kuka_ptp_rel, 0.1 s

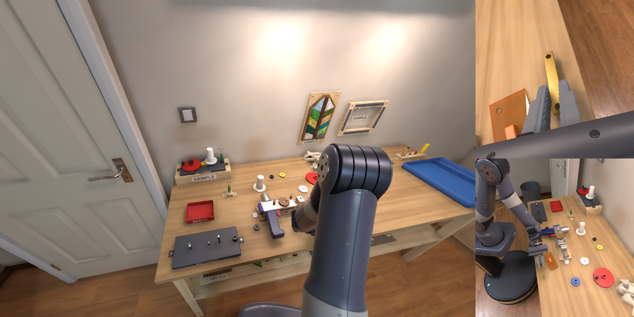R joints 3 42 115 -93 47 -29, 445 -181 847, 27 -74 -61, -94 -34 0, 13. Torso joints 460. Base. Camera 28 166 1501, 80 12 -59, 14 -99 0

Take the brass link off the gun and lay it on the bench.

PTP_REL {A1 -0.03, A2 0.48, A3 -0.04, A4 -0.39, A5 0.04, A6 0.60}
GRIP(0.0)
